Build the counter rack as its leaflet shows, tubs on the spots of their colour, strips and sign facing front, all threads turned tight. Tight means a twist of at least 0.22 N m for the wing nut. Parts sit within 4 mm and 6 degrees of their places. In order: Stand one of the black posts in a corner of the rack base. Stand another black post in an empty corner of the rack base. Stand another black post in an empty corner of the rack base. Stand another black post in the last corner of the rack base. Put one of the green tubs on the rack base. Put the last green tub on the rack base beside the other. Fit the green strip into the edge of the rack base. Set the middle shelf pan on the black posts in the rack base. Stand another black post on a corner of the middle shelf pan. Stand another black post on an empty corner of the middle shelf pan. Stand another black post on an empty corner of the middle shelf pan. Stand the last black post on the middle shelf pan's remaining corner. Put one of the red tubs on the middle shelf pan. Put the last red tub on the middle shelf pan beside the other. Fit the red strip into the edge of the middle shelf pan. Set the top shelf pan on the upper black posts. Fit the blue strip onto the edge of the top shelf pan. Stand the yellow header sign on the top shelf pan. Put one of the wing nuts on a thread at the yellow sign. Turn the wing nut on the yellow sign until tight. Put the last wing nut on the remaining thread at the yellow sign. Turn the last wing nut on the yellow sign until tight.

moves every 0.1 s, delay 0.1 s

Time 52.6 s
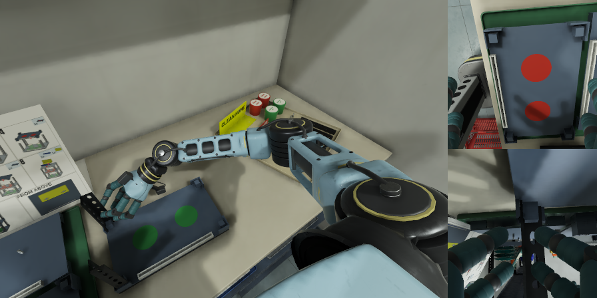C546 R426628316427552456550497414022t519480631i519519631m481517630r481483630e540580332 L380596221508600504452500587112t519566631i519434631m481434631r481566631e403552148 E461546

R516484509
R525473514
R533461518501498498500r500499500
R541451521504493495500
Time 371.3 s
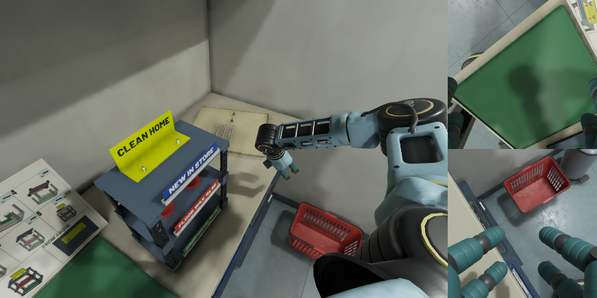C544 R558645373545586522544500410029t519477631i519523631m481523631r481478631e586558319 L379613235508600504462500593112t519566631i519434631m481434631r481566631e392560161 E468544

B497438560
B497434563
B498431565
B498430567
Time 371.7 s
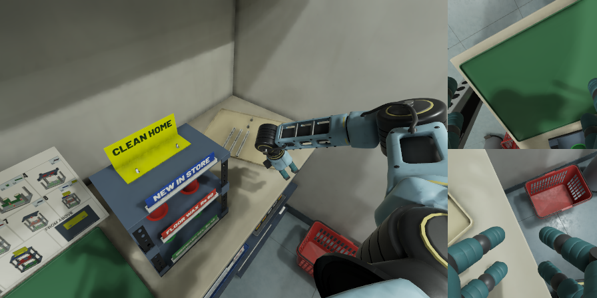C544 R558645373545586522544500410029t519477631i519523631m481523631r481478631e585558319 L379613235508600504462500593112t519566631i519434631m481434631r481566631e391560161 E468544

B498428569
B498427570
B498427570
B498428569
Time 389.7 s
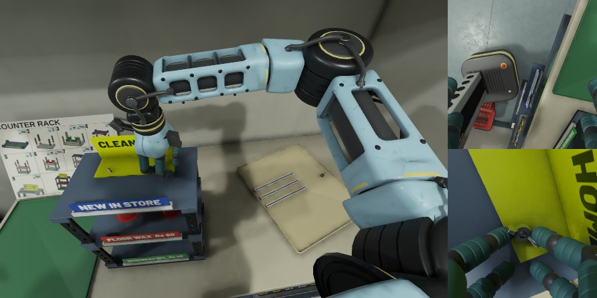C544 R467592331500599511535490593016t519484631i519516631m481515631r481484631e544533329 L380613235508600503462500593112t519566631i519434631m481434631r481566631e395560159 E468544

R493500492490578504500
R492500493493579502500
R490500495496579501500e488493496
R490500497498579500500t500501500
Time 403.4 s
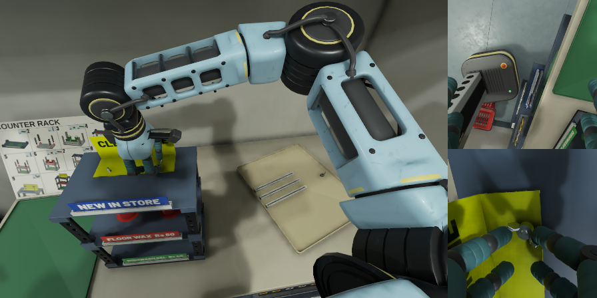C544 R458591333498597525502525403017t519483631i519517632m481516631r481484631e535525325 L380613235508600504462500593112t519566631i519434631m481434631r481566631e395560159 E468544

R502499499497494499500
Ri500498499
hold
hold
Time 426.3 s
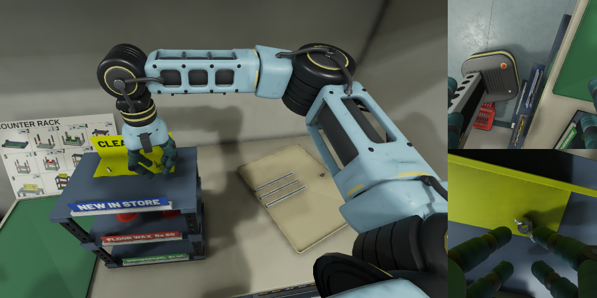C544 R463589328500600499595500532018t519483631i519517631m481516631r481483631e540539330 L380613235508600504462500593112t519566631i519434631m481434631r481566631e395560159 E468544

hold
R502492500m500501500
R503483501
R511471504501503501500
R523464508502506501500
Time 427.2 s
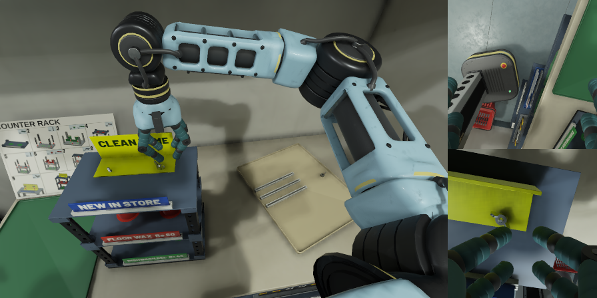C544 R473578332498600503597501523018t519483631i519517631m481517631r481483631e550535330 L380613235509600504462500593112t519566631i519434631m481434631r481566631e396560159 E468544

R581519533508523500500
R580523532508523499500
R579527531508522499500
R578530531508522498500
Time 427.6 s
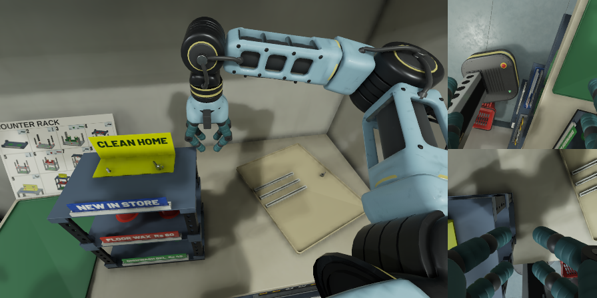C544 R496583342499599512600501501018t519483631i519517631m481517631r481483631e572538327 L379613235508600504462500593112t519566631i519434631m481434631r481566631e395560159 E468544

R578533531508522498500
R577535530508522497500
R577537530508522497500
R575539530508521496500
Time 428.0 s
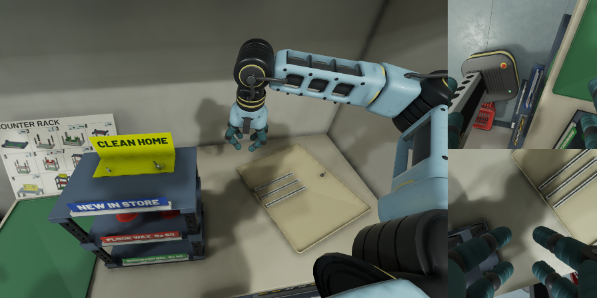C544 R519592352503598519598501478018t519483631i519517631m481517631r481483631e590546318 L379613235508600504462500593112t519566631i519434631m481434631r481566631e395560159 E468544

R574542529508521496500
R573544529507521495500
R572546528507521495500
R572547529507520495500
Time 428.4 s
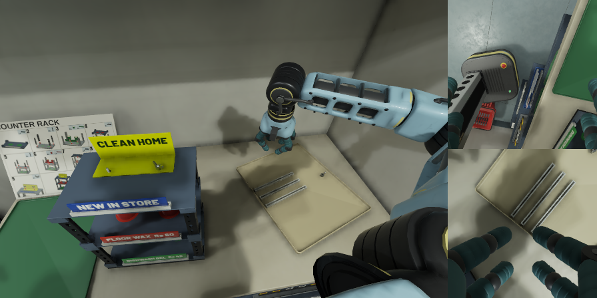C544 R541604362511596525590501457018t519483631i519517631m481517631r481483631e601552309 L379613235508600504462500593112t519566631i519434631m481434631r481566631e395560159 E468544

R571549528507519495500
R570550528507519495500
R569552527506519495500
R567553527506519495500
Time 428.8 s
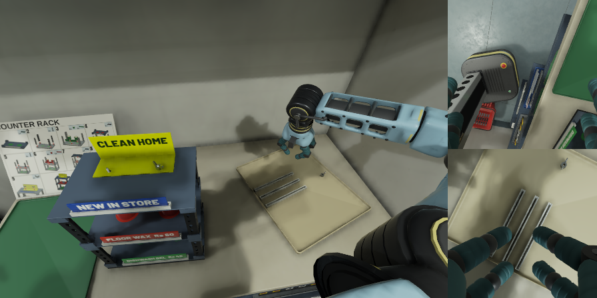C544 R562618371521594527580500440018t519483631i519517631m481517631r481483631e605554303 L379613235508600504462500593112t519566631i519434631m481434631r481566631e395560159 E468544

R566554526506519494500
R565556526506518494500
R564557525505518494500
R562558524505517494500e476509528
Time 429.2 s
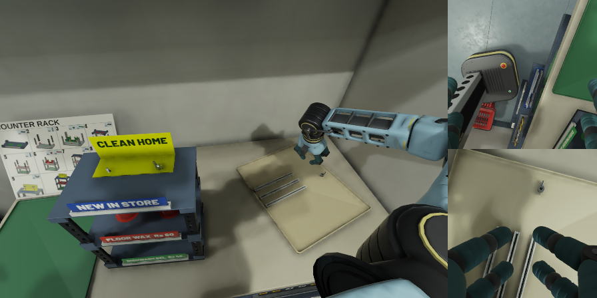C544 R582635379531591527566500425018t519483631i519517631m481517631r481483631e604555305 L379613235508600504462500593112t519566631i519434631m481434631r481566631e395560159 E468544

R557554522505516494500
R551547521505513494500
R540536517504510495500
R529526512503507497500
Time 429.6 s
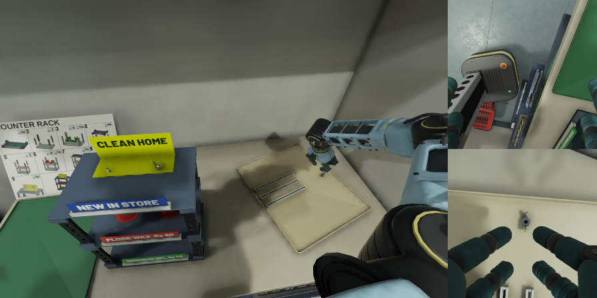C544 R600652386540588524552499415018t519483631i519517631m481517631r481483631e596559313 L379613235508600503462500593112t519566631i519434631m481434631r481566631e395560159 E468544

R517515507502505498500
hold
hold
R502501499
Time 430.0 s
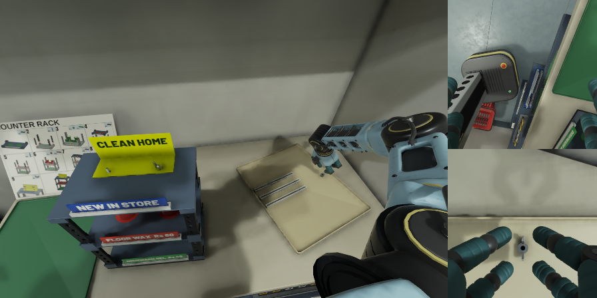C544 R607659390544587523546500411018t519483631i519517631m481517631r481483631e590563318 L379613235508600503462500593112t519566631i519434631m481434631r481566631e395560159 E468544

hold
hold
R501502499
R501506500500499500500
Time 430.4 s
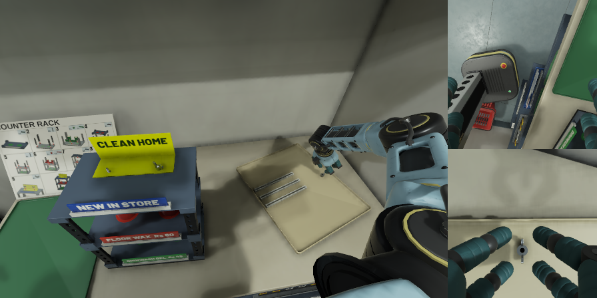C544 R608659390545587523546500411018t519483631i519517631m481517631r481483631e589563318 L379613235508600503462500593112t519566631i519434631m481434631r481566631e395560159 E468544

R502512501
R502519501
R503523501501499500500
R502525501
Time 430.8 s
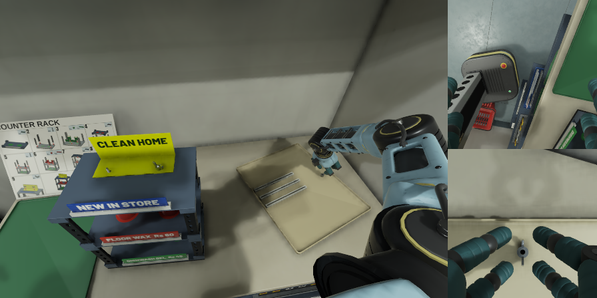C544 R608663390545587523546499411018t519483631i519517631m481517631r481483631e586567320 L379613235508600503462500593112t519566631i519434631m481434631r481566631e395560159 E468544

R502521500
R501516499
hold
hold
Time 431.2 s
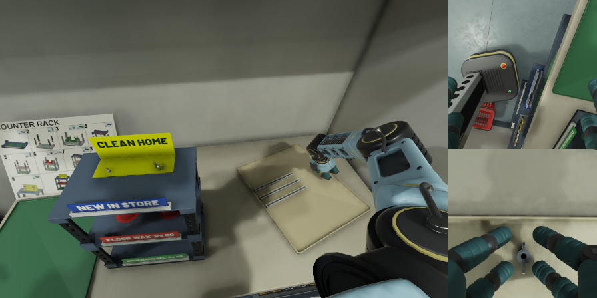C544 R609670390544586524547500412018t519483631i519517631m481517631r481483631e583571320 L379613235508600503462500593112t519566631i519434631m481434631r481566631e395560159 E468544

hold
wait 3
R499499499
hold
hold
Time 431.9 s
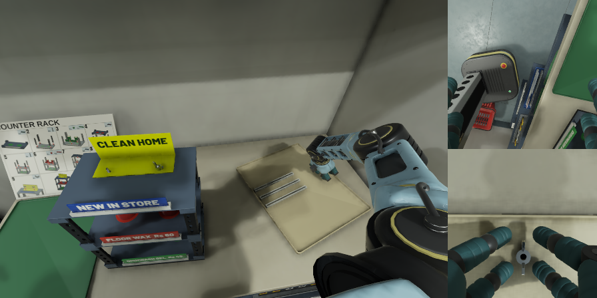C544 R608670390544586524547500412018t519483631i519517631m481517631r481483631e582571320 L379613235508600503462500593112t519566631i519434631m481434631r481566631e395560159 E468544

hold
Rm500493500r500506501
Rm500487495r500513495
Rm500487495r500513495
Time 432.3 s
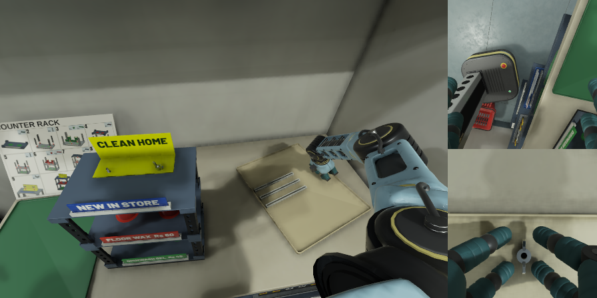C544 R608670391544586524547500412018t519483631i519517631m481514631r481486631e582571320 L379613235508600503462500593112t519566631i519434631m481434631r481566631e395560159 E468544

Rm500487495r500513495
Rm500488494r500512494
Rm500488494r500512494
hold
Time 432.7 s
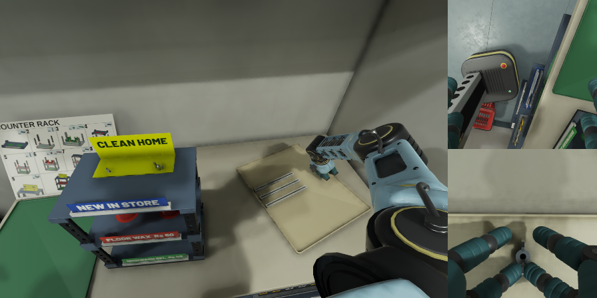C544 R608670390544586524547500412018t519483631i519517631m481507629r481493629e582571320 L379613235508600503462500593112t519566631i519434631m481434631r481566631e395560159 E468544

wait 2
R499491498
R497482497
R490468493500499500500
R479457487500498500500
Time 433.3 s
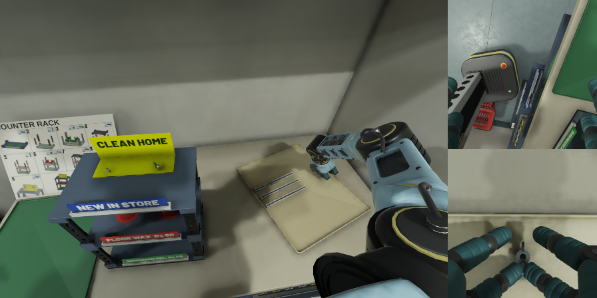C544 R608669390544586524547500412018t519483631i519517631m481507628r481493629e584570320 L379613235508600503462500593112t519566631i519434631m481434631r481566631e395560159 E468544

R464450479500496501500
R450448471500494501500
R440447466500493500500
R435447464500493500500
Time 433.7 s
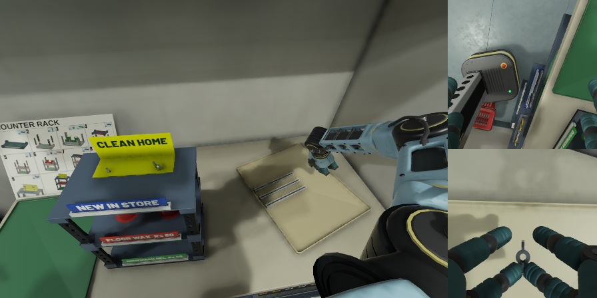C544 R599656385543587525550500413018t519483631i519517631m481507628r481493628e594560314 L379613235508600503463500593112t519566631i519434631m481434631r481566631e395560159 E468544

R433447463500493500500
R433448463499493500500
R434448463499493500500
R434448463499493500500
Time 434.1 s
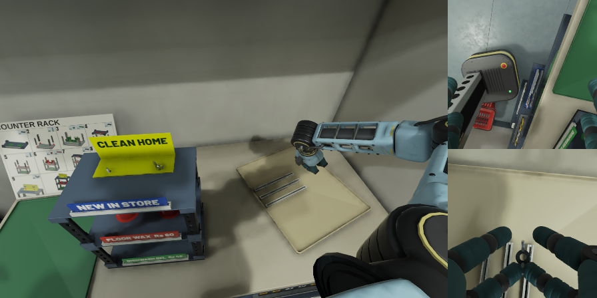C544 R579640375541586529556501417018t519483631i519517631m481507628r481493628e601556308 L379613235508600503462500593112t519566631i519434631m481434631r481566631e395560159 E468544

R434448462499493500500
R434449462499493499500
R434449461499493499500
R434449461499493499500e474489526 Le500500499
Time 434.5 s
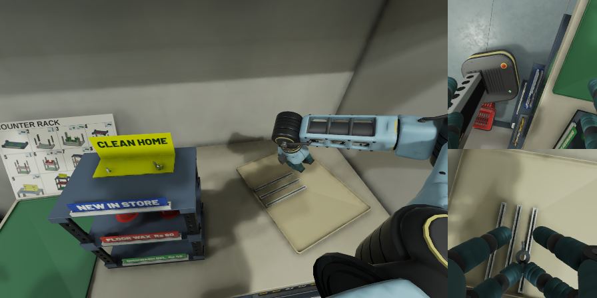C544 R559624364538587532563501422018t519483631i519517631m481507628r481493628e601555309 L379613235508600503463500593112t519566631i519434631m481434631r481566631e395560159 E468544

R434449461499493500500e468486529
R434449462499493500500e462482532
R434449462499493500500e454477533
R434449462499493500500e446472532
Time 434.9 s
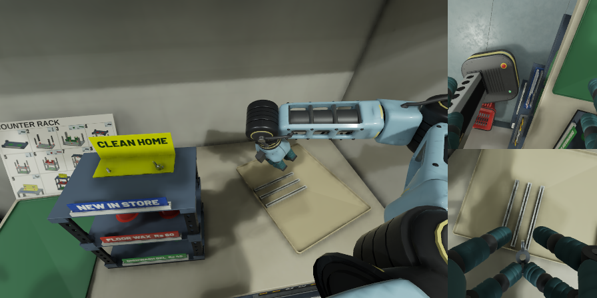C544 R539609353536586535568501427018t519483631i519517631m481507628r481493628e593551316 L379613235508600503463500593112t519566631i519434631m481434631r481566631e395560159 E468544

R434449461499493499500e440463529
R434448461499492499500e435449521
R434448461499492499500e432436510
R433449461499493500500e430426496
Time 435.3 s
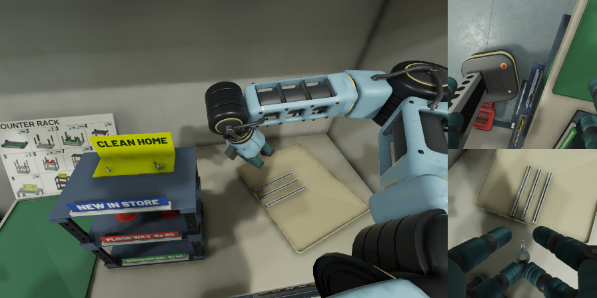C544 R518593342534586537574501432018t519483631i519517631m481507628r481493628e576541326 L379613235508600503462500593112t519566631i519434631m481434631r481566631e395560159 E468544

R431453464499494500500e427424483
R427459468499495500500e425437478
R421471477500496500500e420459479
R415483485e417481481
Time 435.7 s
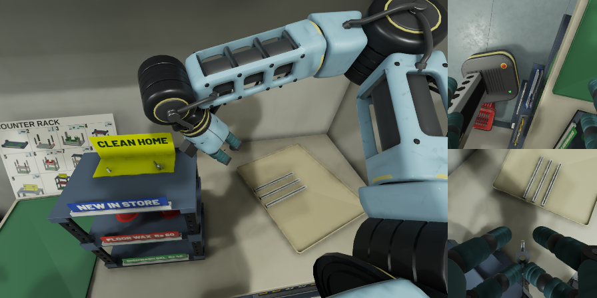C544 R498579331532586539578500438018t519483631i519517631m481507628r481493628e555520324 L379613235508600503462500593112t519566631i519434631m481434631r481566631e395560159 E468544

R411495492e415498481
R409501496
R409506498
R411509498500499502500
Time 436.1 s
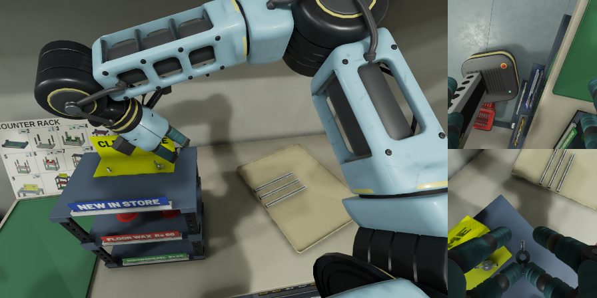C544 R472575329532586540579499439018t519483631i519517631m481507628r481493628e529516318 L380613235508600503462500593112t519566631i519434631m481434631r481566631e395560159 E468544

R418515497
R429520496
R446522496
R463520496
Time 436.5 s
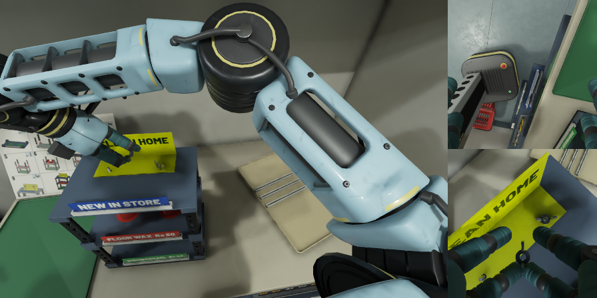C544 R446578329532586539579499439018t519483631i519517631m481507628r481493628e505525308 L380613235508600503462500593112t519566631i519434631m481434631r481566631e396560159 E468544

R479514497
hold
hold
R500501499500499501500
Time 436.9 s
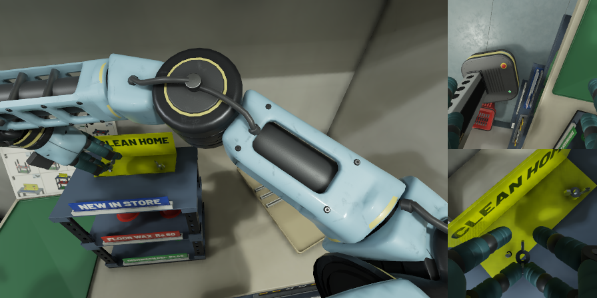C544 R436583328531586540579499439018t519483631i519517631m481507628r481493628e496532301 L380613235508600503462500593112t519566631i519434631m481434631r481566631e396560159 E468544

hold
hold
hold
R501500500
R500501502
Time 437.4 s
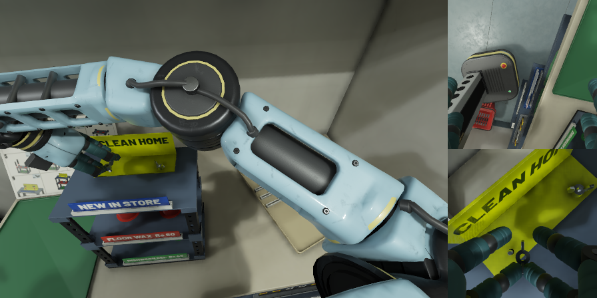C544 R435584328530587540580500440018t519483631i519517631m481507628r481493628e496532301 L380613235508600504462500593112t519566631i519434631m481434631r481566631e396560159 E468544

R498502503501500500500
R497502504
R496502504502499499500
R496502503
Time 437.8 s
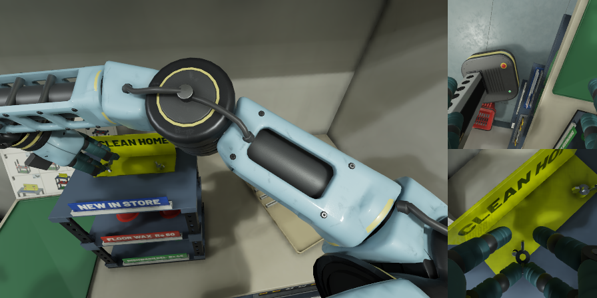C544 R434584329530586540580500440018t519483631i519517631m481507628r481493628e495533300 L380613235508600503462500593112t519566631i519434631m481434631r481566631e396560159 E468544

R497502503
R498502502
R499503502
R501503501
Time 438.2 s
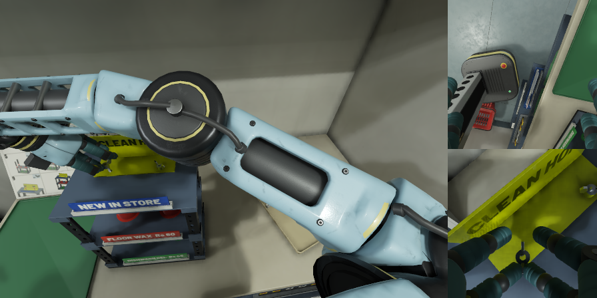C544 R433585330531586542580500440018t519483631i519517631m481507628r481493628e492536297 L380613235508600504462500593112t519566631i519434631m481434631r481566631e396560159 E468544

R502504500
R502504500
R502505500
R502505499
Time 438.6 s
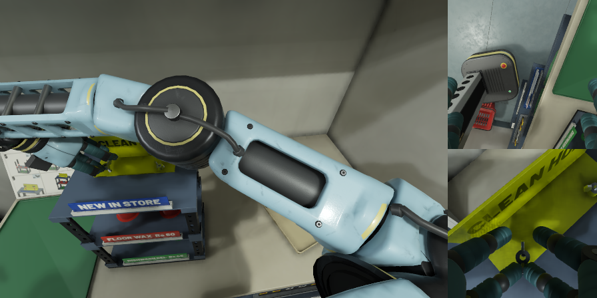C544 R432586330531585542580500440018t519483631i519517631m481507628r481493628e492537297 L380613235508600504462500593112t519566631i519434631m481434631r481566631e396560159 E468544

R503506499
R503506500
hold
hold
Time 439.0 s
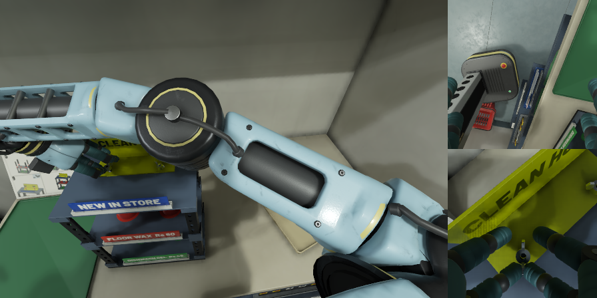C544 R432588331531585542580500440018t519483631i519517631m481507628r481493628e492538297 L380613235508600504462500593112t519566631i519434631m481434631r481566631e396560160 E468544

R502501499
hold
hold
hold
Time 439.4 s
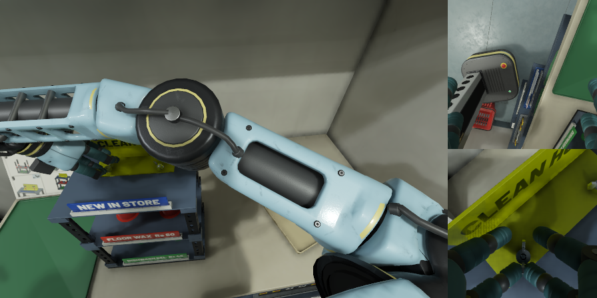C544 R432589331531585542580500440018t519483631i519517631m481507628r481493628e492538297 L380613235508600504463500593112t519566631i519434631m481434631r481566631e396560159 E468544

Rm500492496r500508496
Rm500498499r500502499
Rt500498500i500502500m500502500r500498500
Rt500496500i500504500m500503500r500496500
Rt500495500i500505500m500504500r500495500
Rt500497500
Ri500502500m500507501r500493501
